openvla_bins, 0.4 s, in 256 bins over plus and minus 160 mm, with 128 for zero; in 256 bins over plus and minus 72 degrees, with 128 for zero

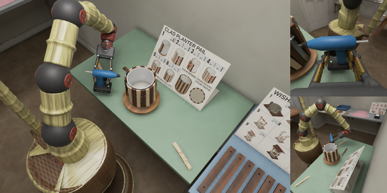R -230 -91 1104, -13 99 -7, -99 -13 -10, 54. Base. Camera 1001, 0 -55 -83

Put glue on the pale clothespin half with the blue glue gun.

147 67 178 129 112 94 103 128 128 128
